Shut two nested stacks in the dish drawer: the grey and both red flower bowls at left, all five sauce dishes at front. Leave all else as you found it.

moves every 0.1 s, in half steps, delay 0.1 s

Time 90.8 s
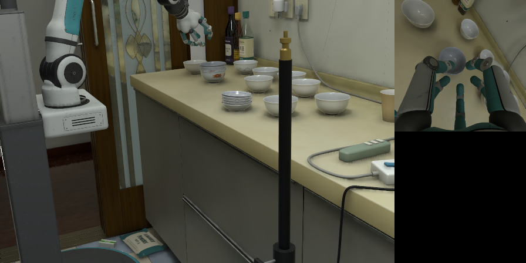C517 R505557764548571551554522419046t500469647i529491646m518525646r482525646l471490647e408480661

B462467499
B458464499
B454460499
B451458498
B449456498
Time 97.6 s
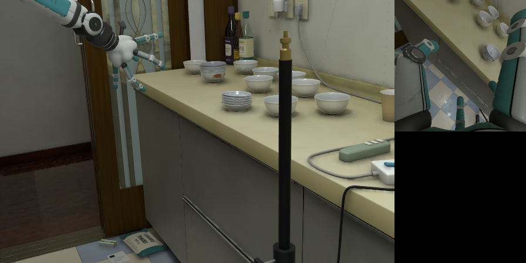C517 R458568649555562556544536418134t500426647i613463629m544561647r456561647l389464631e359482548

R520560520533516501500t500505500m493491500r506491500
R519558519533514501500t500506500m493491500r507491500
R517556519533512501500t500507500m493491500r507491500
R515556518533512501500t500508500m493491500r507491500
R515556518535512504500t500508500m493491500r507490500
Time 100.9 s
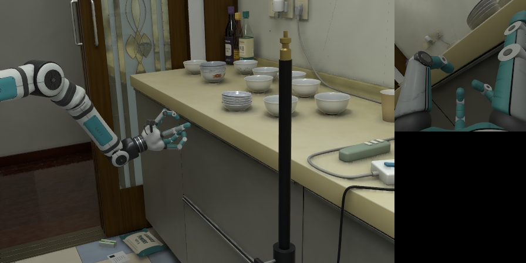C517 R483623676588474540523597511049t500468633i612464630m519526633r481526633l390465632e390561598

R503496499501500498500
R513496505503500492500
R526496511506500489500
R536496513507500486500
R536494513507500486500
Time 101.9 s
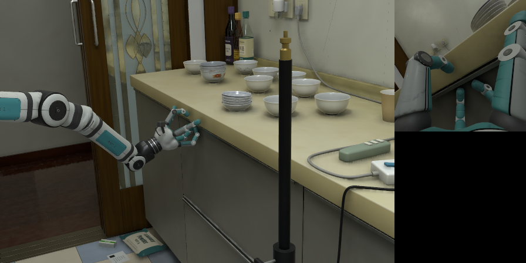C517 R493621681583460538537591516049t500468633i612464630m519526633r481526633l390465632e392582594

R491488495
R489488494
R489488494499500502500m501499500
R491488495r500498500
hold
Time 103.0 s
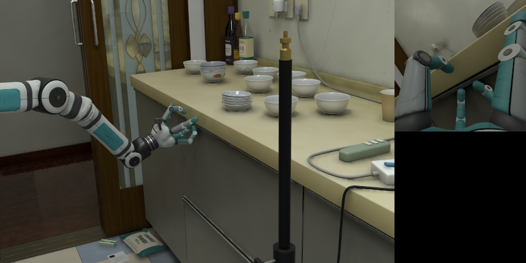C517 R490618679584462538535592516055t500468633i612464630m518532636r480532636l390465632e392573596

R458496481497500509500m500489494r500488494
R443498475493500514500m500487493r501486492
R432496469491500520500m500487492r501486492
R422492464489500526500m501487493r501487492
R418490462487500529500
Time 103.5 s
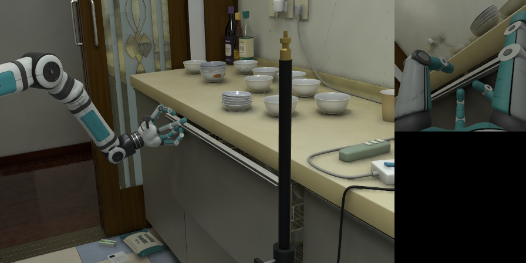C517 R478619674588475541523597510051t500468633i612464630m519528633r480528633l390465632e389555598

R416490461487502531500m500490495r501490494
R414490461487502531500r501490495
R413490458487500531500m500491496
R413490458487500531500
R413490458488500528500m500492497r501492496
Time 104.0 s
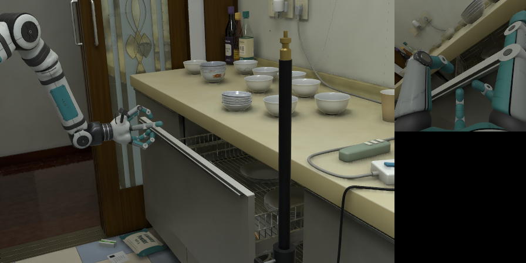C517 R456620664591507542494600497049t500467633i612464630m519525632r480525632l390465632e377527596

R413490458489500524500l496498496
R413492458491502520500
R413492458491502518500r502492496l497499497
R413494458491500518500m500493497l499500499
R415494459491500518500
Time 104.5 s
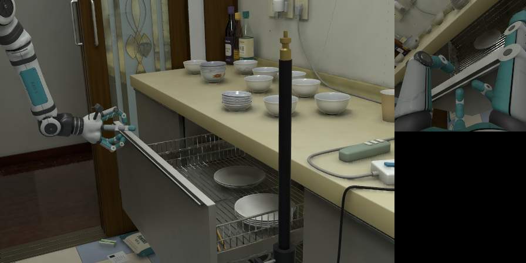C517 R434620654587528540474596488049t500467633i612464630m519525633r480525633l387463629e364510590

R419494460492500516500r502493496
R425496465493500514500
R444496473496500511500
R462494480497500508500m500494497
R483494490m500495497r502495496
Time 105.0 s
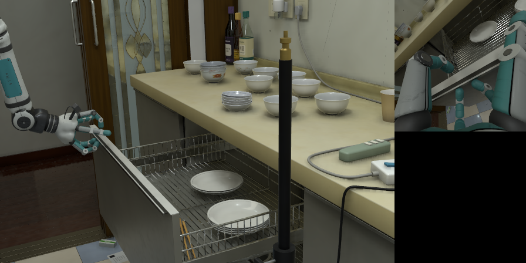C517 R415620645583541538463591483048t500467633i612464630m519525633r480525633l389464631e354500584

Rr503495496
R499494497499500502500
Rm500496497
hold
R497498497m500496498r503496497
R493508495497500501500
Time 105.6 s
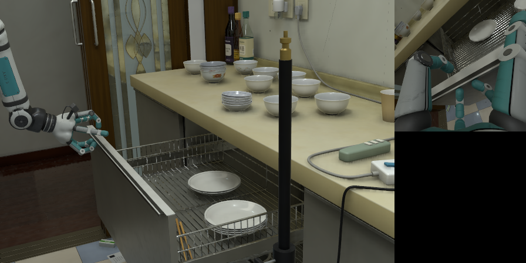C517 R414620645582542538461591483048t500467633i612464630m519525633r480525633l389464631e353499583

R486518491492498504500m499497498
R471516485487494506500m499500499r502499499
R466504482482488508500m500504502r499503502
R477484475481480510500r498504503
R494470468485472512500r498504502
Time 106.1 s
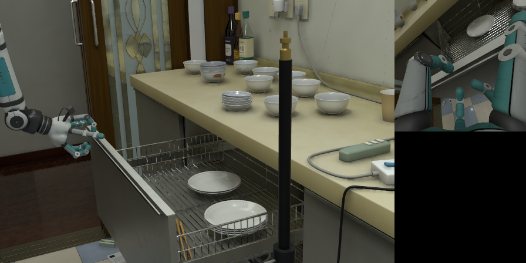C517 R409623642579548537459587473045t500467633i612464630m519523632r483522631l389464631e351498582

R508460465490468511500
R515456465495466509500m500501500
R518452466495466507500l498499498
R520450467494468504500
R521446465494468500500
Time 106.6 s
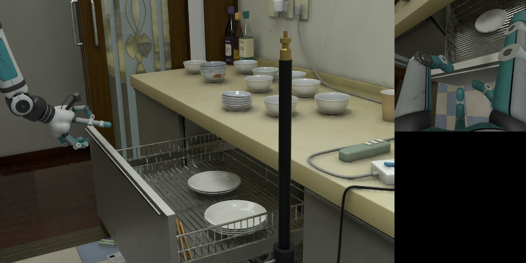C517 R410613635561559553463581454049t500468633i612464630m519526633r481526633l388464630e354485561

R524442462491470495500
R529434460485472488500
R535428462481476483500
R537432462480482480500
R537440462478486479500
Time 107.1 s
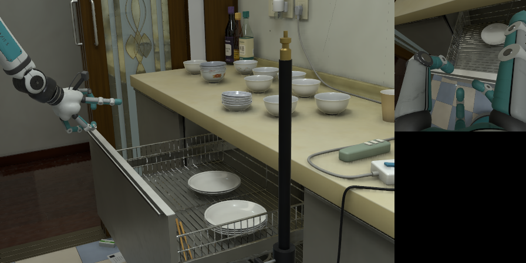C517 R417597625550562561484576437049t500468633i612464630m519526633r481526633l387463629e348478538

R539450463476486479500
R539456461476486477500
R540466459478488479500
R538474460479490482500
R533484467482492485500
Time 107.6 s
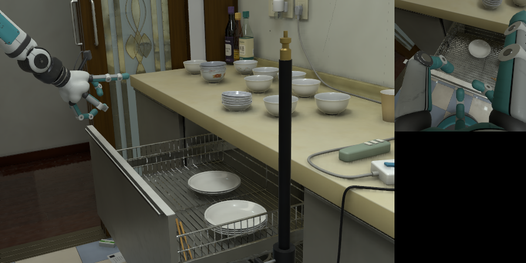C517 R428585615555563554507561421049t500468633i612464630m519526633r481526633l387463629e340476528

R524490475487494489500
R514494484492496493500
R507496492
hold
hold
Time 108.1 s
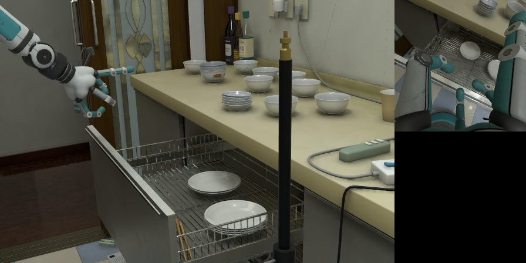C517 R433582610558564550517551416049t500468633i612464630m519526633r481526633l387463629e339476526

hold
hold
hold
R501500498
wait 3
Rt500497503i499500500m502503503r498503503l502501502
Rt500484511i493502506m509513511r490513511l509503507
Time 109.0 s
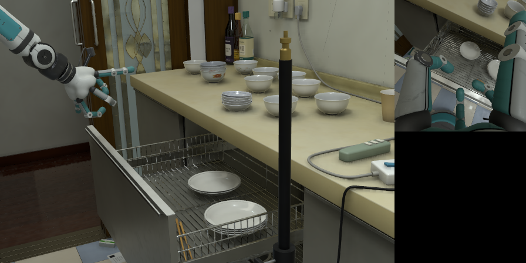C517 R433582610558564550516551416049t500468633i612464630m519526633r481526633l387463629e339476527

Rt500465515i483505512m522530516r478530516l518506514
Rt500456510i481506512m526536511r474536511l523507514
Rt500461502i485505508m522531503r478530503l519506511
Rt500477498i493502502m514520497r486520497
Rt500488498i499500499
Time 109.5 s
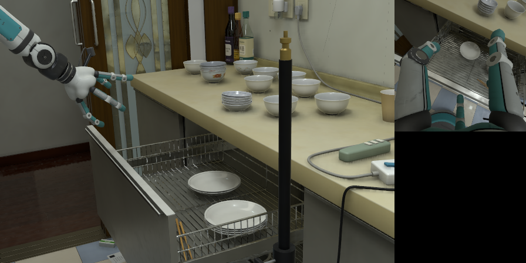C517 R433582610558564550516551416140t500422649i588471647m546563649r454563649l409470645e339476527

Ri499500499
Ri500500499
hold
R499496497
R498484495499500504500
